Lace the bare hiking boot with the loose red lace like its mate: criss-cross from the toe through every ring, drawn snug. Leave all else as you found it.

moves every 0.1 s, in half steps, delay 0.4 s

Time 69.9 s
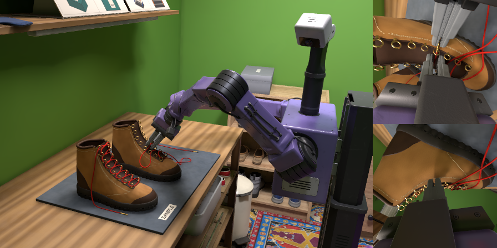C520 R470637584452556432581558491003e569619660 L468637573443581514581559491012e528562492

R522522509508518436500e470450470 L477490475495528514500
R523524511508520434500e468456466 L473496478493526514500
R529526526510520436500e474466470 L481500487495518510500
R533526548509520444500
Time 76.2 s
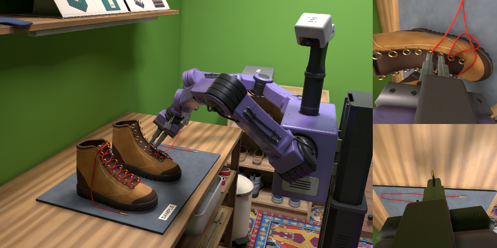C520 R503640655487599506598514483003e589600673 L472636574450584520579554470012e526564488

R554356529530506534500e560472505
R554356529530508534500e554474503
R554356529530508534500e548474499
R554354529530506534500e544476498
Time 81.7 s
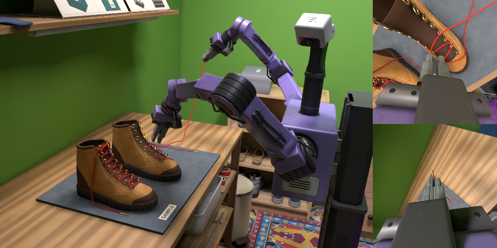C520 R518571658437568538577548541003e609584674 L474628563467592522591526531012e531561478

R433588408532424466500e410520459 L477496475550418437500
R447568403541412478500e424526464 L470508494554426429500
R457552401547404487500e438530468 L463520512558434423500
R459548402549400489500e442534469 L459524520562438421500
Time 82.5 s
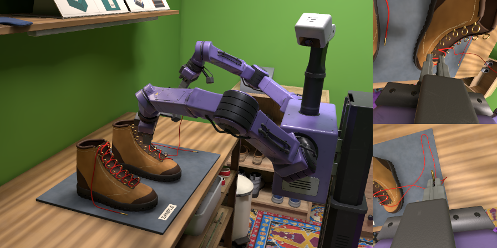C520 R493603628456587521534495594003e579589663 L468625553494583555510445583012e529569463

R462550394551410491500e439536439 L482508507524478471500
R460556390555424491500e438522422 L492506504
R458560382558456495500e432502392
R456564381560488501500e432486362
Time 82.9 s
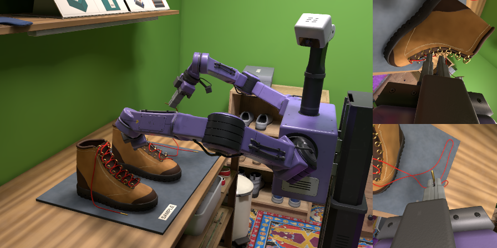C520 R486611612450585518477467592003e569596657 L461628556503560580458428555012e523582459

R454562391554510507500e438486346
R453558409546516509500e454494351
R455550443530512508500e472506390
R461540474e484512431
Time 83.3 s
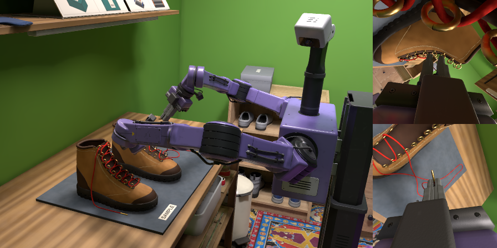C520 R479620594447582519439447559003e559601645 L458628557502551586444429543012e522585458

R474524495
hold
hold
hold
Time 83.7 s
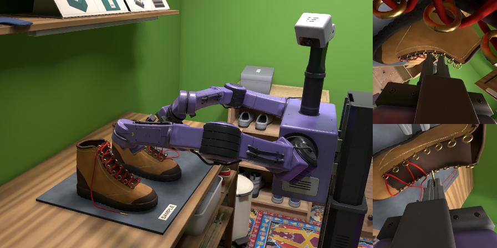C520 R472630577446572544443431544003e550600621 L458628557502551586444429543012e522585458

hold
R496504502502502500500 L500504504
R492506502502504498500 L502506508
R490506499 L501508512
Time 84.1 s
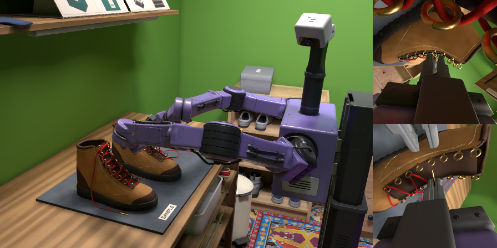C520 R468632576446570546445429543003e549602617 L459628557502551586445429543012e522585458

R492504498 L501510516
R492504494500498502500 L501514520500500502500
R492502492498496504500 L503514524
R491504489494490506500 L503516524500498502500
R489504487490486507500 L503516524
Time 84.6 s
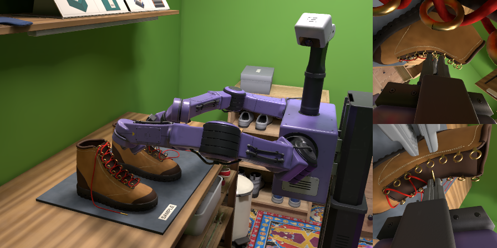C520 R467633576447570547445429544003e549602615 L459629558502551586445429543012e521585459

R487504487487484509500 L501516522498498500500
R487504489487484511500 L501514520
R491502489489486509500e503510526 L501510516
R494502494492490506500 L501508510
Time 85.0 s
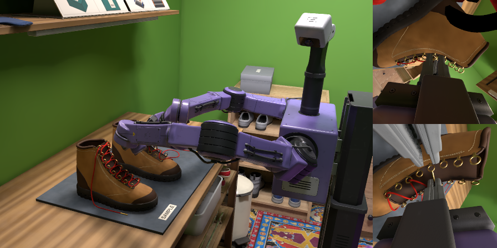C520 R466633575445570546445429543003e549602615 L459631562501551586445428543012e520585461

R496502496496494504500
hold
L500502502
hold
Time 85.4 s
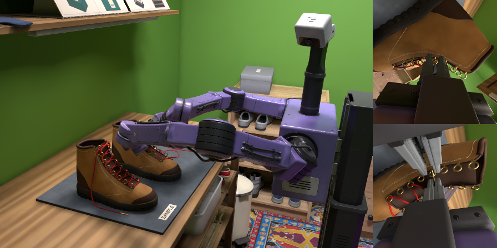C520 R464633573437569536445428543003e549603620 L459633565501552586445429543012e519585463

hold
hold
L500502500500500500488
hold
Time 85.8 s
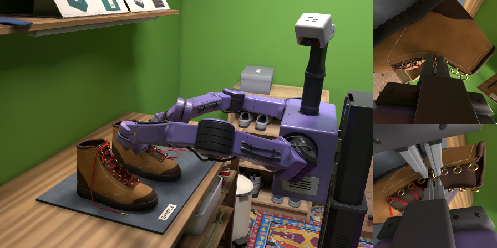C520 R463633572435569533445428543003e549604621 L459633566501552586445429543012e519585464

hold
hold
hold
hold
R500500500500500500510
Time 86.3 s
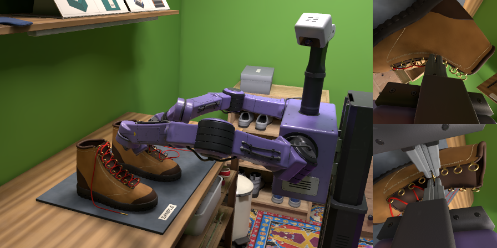C520 R463633572435569532445428543003e549605621 L459633566501551586445429543003e519585464

R500500500500500500509
hold
R502502500
hold
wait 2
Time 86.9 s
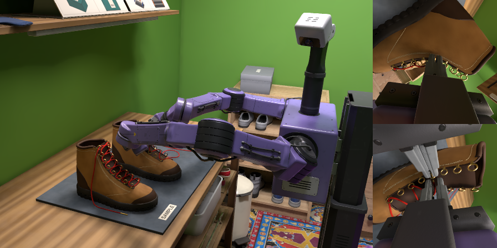C520 R463633572435569532445428543012e549604621 L459633566501552586445429543003e519585464

L498500498500498502500
L496500494498498502500
L493500486496494504500
L491498479494492504500
L488496471492490506500
R504500500 L488494467492488506500
R518486497496502500500 L496498464488486497500
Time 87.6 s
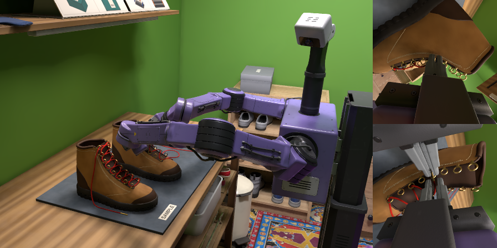C520 R463633572435569532445428543012e549604621 L459633566500552585445429543003e519585464

R534470496490506501500 L512504465487484483500
R546464503466522506500e512484539 L528512465482478467500
R545470517441540513500e517488557 L542518466478474457500
R541480526419554516500e522502573 L550522467475470451500
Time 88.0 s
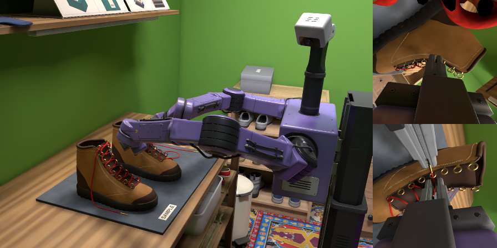C520 R464633572435569532445428543012e549604621 L457632561493555583444429543003e521583462

R534484534409560517500e526506580 L554524469473468446500
R532486534405562517500e530516582 L556524469473468446500
R530486534405562517500e535522584 L556522467473468446500
R530486534405562519500e541526584 L556524465473466446500
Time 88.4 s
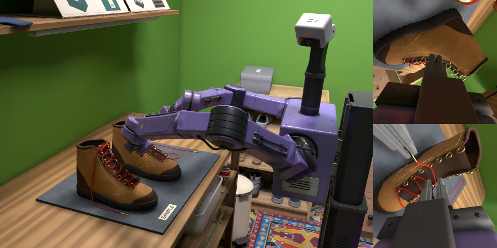C520 R471628573436572526455438564012e551602626 L461634555494565576427445541003e525576461

R528484534405562519500e544528579 L558526463473464448500
R528484534405564519500e546532573 L565542452470458462500
R524484533403562515500e548538569 L572560438467454476500
R508492529400552504500e547548559 L576576426463452490500
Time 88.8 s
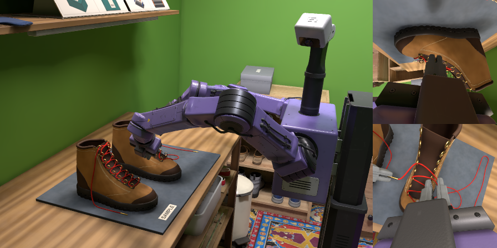C520 R477624579434575506494487599012e557606644 L472638549504577564407480529003e531566466

R489500523396538494500e541556546 L577580418460452496500
R467512520393526484500e534566532 L569578412462458500500
R455516518391518478500e531572522 L555570409464466500500
R451514515393512478500e527574512 L539556416470480498500
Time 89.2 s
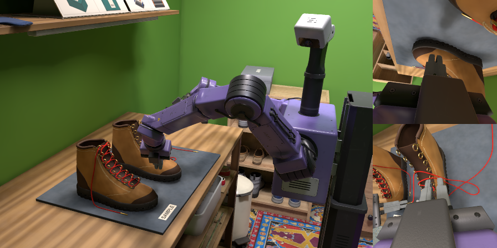C520 R480622584428569493524535590012e563611653 L481645541505585553400500509003e536560468

R453512513397510480500e524570505 L522542429478490499500
R459510514415510483500e522546507 L511524455486498497500
R469508512433508486500e514526505
R482504507460504494500
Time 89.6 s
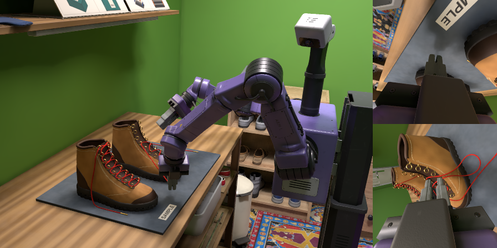C520 R475623587430562463542576549012e570621660 L492657527495594534401500485003e547551475

R492502504
hold
R500500500500500500500
hold
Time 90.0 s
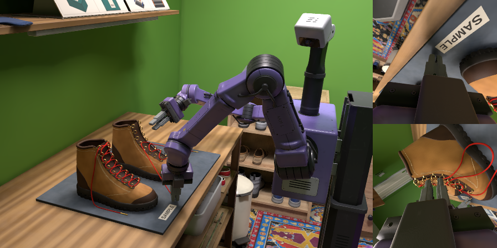C520 R469624589433545440552585507012e573630661 L494661519496597526401500483003e549549478

hold
L492502508492492498527
L483504515482482495500
L475504525470472492500
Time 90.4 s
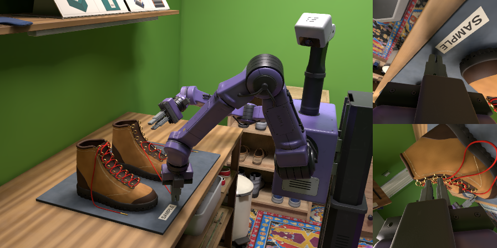C520 R468624590433542439552585502012e574632661 L494661519496597526401500483003e549549478

R500504502 L470506530466468490500
L474506531468470492500
L479506525474476493500
L487504515484484497500
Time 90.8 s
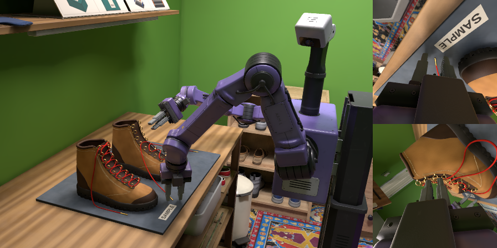C520 R468624589433542439552585503012e574631661 L493661520496598520403501478030e548548483

hold
L498500502498498500500
hold
hold
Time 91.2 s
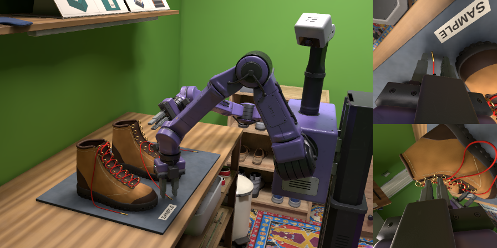C520 R468624590433542439552585502012e574631661 L489661525499600502408500462030e546549503

hold
L499508510500494500496
L499514518500488500500
L499520520500486500500
L499522514
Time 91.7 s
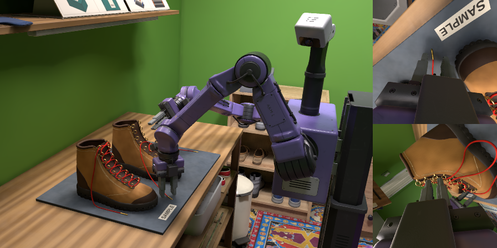C520 R468624589433542439552585503012e574631661 L488661526500600500408500460030e546550507

L500516506
hold
hold
hold
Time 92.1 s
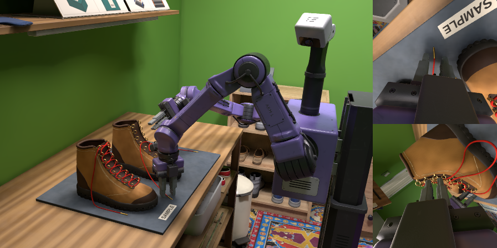C520 R468624589433542439552585502012e574631661 L488663528500600500410500456026e545551509

L500502500500500500474
hold
hold
hold
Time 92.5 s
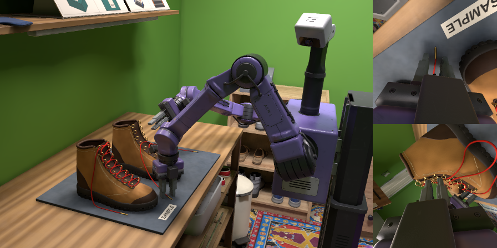C520 R468624589433542439552585503012e574631661 L488664529500600500411500454026e545552510

hold
hold
hold
L500476500
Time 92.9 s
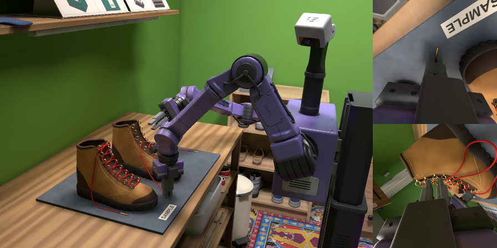C520 R468624589433542439552585502012e574631661 L488664529500600500411500454003e545552510

L500450500500504500500
L500426500498524504500e544472470
L500422500496550506500
L498430502491578510500
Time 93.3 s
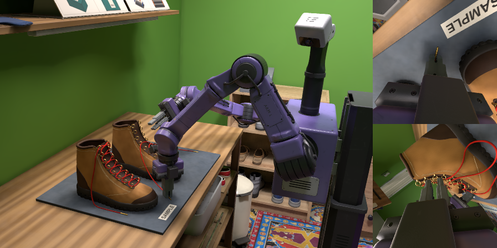C520 R468624589433542439552585502012e574631661 L488664529500600500411500454003e545551510

L496444502491598512500
L496454504489608511500
L496458504491610512500e518486435
L498458506491610514500e514490429
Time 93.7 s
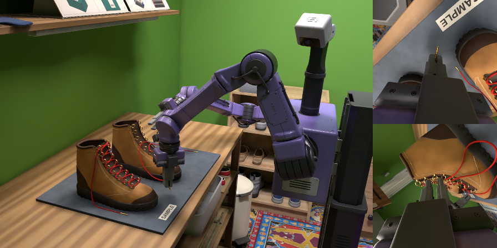C520 R468624590433542439552585502012e574632661 L488653529497600499405497469003e550548506

L498458506491610514500e510494420
L498458506491610514500e507500416
L498458508489610513500e494512399
L498458508489610513500e480526385
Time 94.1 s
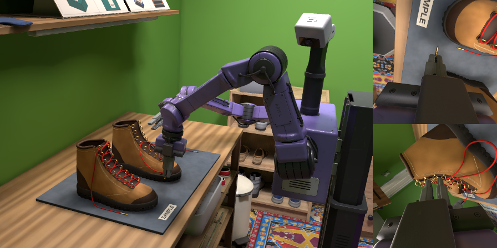C520 R468624590433542439552585502012e574632661 L487644529489599497405491530003e554545498

L495458510489610513500e474536386
L489460513487608515500e475536410
L483466519481606519500e475532441
L476470527475606525500e461538454
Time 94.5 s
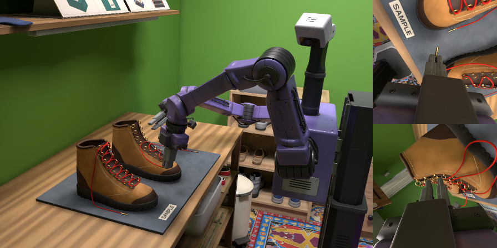C520 R468624590433542439552585502012e574632661 L487637531481598502443487581003e555545485

L470472534472604529500e441556451
L466474536470604528500e429568450
L462474534472602531500e438562463
L462472534472602531500e455546479
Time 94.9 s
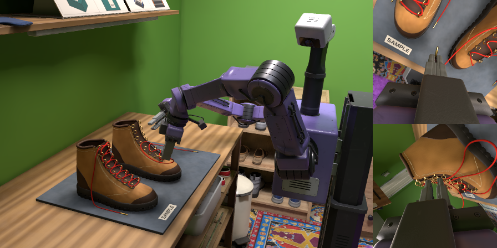C520 R468624589433542439552585503012e574632661 L485630533475596508503493600003e551551469

L464472538472602531500e467534488
L468472540470602530500e470532494
L468474542470602532500e470532494
L467478544470600534500
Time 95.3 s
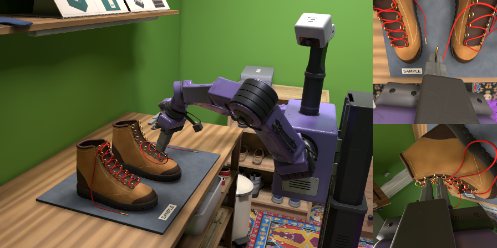C520 R468624589433543439552585503012e574631661 L479625539464593510559514580003e540560461

L467484552468590540500
L466510570467550558500e481486553
L469534590474508577500e490452614
L472552601483480583500e495440660
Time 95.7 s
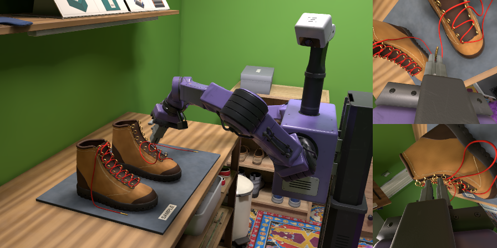C520 R468624590433542439552585502012e574632661 L474620545456588518588537530003e534566460

L475550597492476576500e506446685
L472542575497482552500e504472650
L471532548
L477518523501496510500
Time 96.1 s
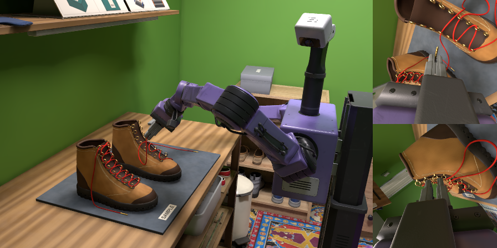C520 R468624589433543439552585503012e574632661 L467622557434573516574567499003e530566467

hold
L496504502
hold
hold
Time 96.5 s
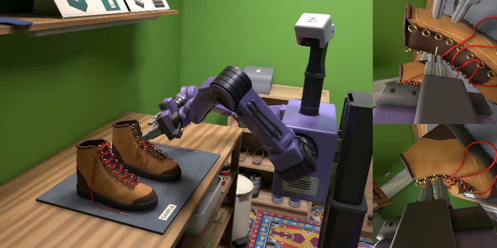C520 R468624590433542439552585502012e574632661 L463628569415552507552585502003e530560493

hold
hold
R498502498 L498504502498498500500
R494504494 L496504504
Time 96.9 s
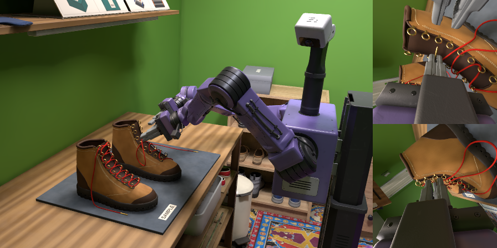C520 R468624590433542439552585502012e574632661 L462629570415552507552585503003e529561495

R491508489 L496506508496496500500
R487510487 L497506510498498500500
R485512485500502500500 L499504510500502500500
R483512483 L499502512504506500500
R481514483 L501500514508512500500
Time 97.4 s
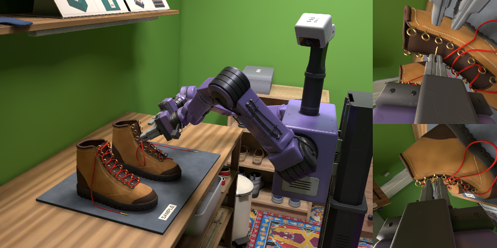C520 R468624589433542439552585502012e574632661 L461629570415552506552585503003e529561496

R481514481 L499502518510516501500
R483514485 L499502518512520501500
R487512487 L499502518512520501500
R489510489502502500500 L499502514510516501500
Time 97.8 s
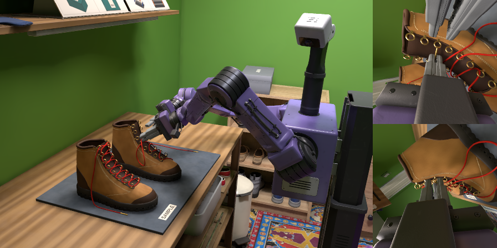C520 R466626587433542439552585502012e572632659 L461629572415552506552585502003e529561498

R492508492 L501502510508512500500
hold
R498502498500500500500
hold
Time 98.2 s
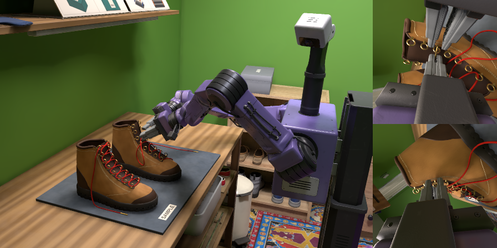C520 R463628584433542439552585502012e569632657 L461629574416551518552585502003e527562494

hold
hold
R500502500500500500488
hold
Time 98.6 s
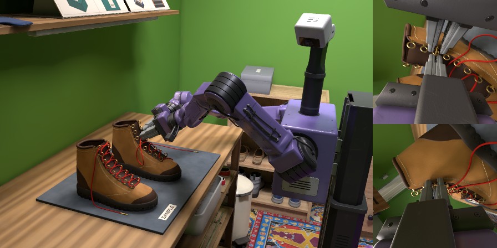C520 R462629583432543440552585502012e568631656 L461629576417550524552585502003e527563491

hold
hold
hold
hold
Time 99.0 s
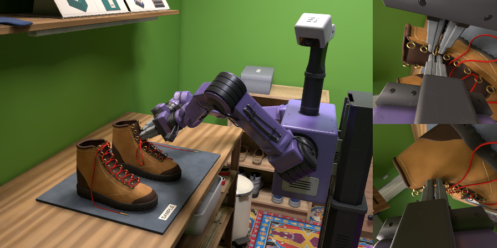C520 R461628583433543440552585502003e568631656 L461629576417550524552585503003e527563491

L500502500500500500510
L500502500500500500509
hold
L502504500
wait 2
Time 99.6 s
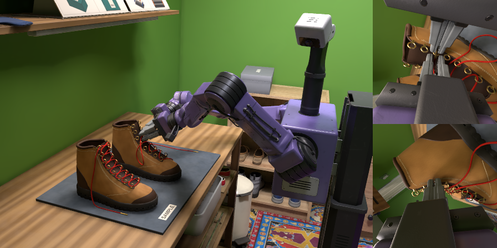C520 R461628583433543440552585502003e568631656 L461629576417550524552586503012e527563491

R502502502502502500500
R504500506504506500500
R505498514508512500500e506492508
R509496521510518501500
R514492531514524501500
R518492533514526499500 L502502498
R520498529509522488500 L508494492498504504500
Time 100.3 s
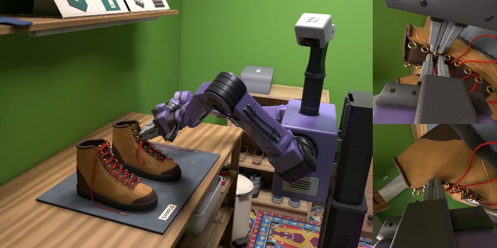C520 R462628583432543441552585502003e568631656 L461629576417550524552585503012e527563491

R521508521497516474500 L515484485496508508500
R521516513488514457500e490472497 L509480476491514516500e510494459
R524522507481514445500e484470491 L496478472489520523500
R524526503477514439500e479470485 L484486471487520525500
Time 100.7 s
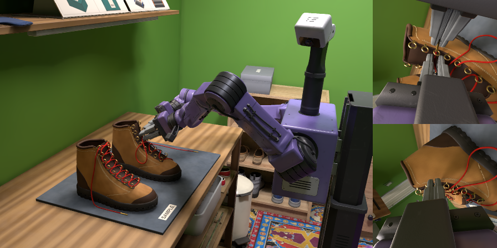C520 R464627588425547453552585502003e570629659 L461629576417550524552585503012e527563491

R524528501476514435500e475466481 L479490477489520523500
R524528501476514435500e475468479 L485496485491514518500
R526524503476514435500e473464476
R526522503478514435500e475468475
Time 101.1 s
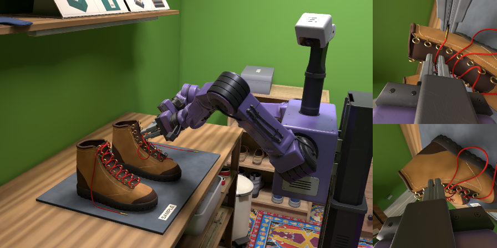C520 R467629591432559457568573493003e570625659 L462626573415545528545589496012e528563486

R528524508477516437500e477474477
R533526524483516443500e492478492
R539534548489516451500e509468515
R545538583498514466500e536460542 Le502498498
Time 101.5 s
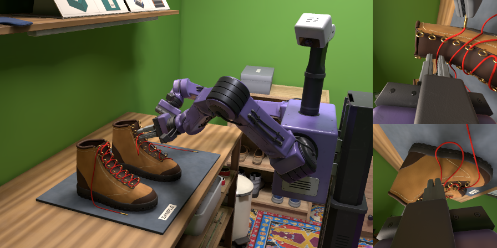C520 R471633591453575453588541478003e566620656 L460624570413537533534593487012e527564481

R550544609505512480500e557456559 Le502498498
R553544625511510489500e570468566
R555546629514510493500e573484562
R555546629514510493500e569498554
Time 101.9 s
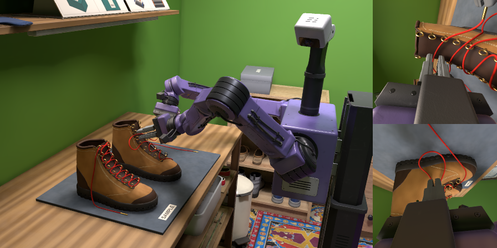C520 R476637594476581447594507467003e564616655 L459624569413536533534593487012e527564481

R553548629516510493500e564502546
R553548629515510491500e562504539
R555548629515510491500e560504535
R555546629514510493500e564506534
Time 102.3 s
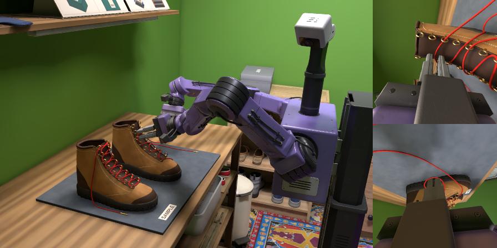C520 R485644613480586452592500461003e575611665 L460624570413536533534593487012e527564481

R555546629516510493500e561504527
R555546625519510491500e555502523
R554548617519508489500e545502517
R549542597519504489500e535504512
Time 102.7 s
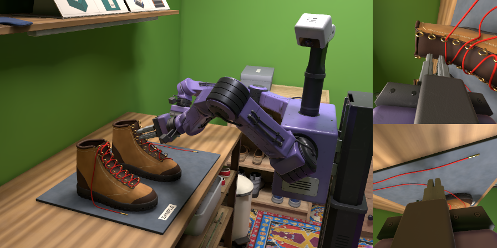C520 R493651635481590461589499455003e586612672 L460624570413537533534593487012e527564481

R538536572517502491500
R524522543
R511512519
R504504506
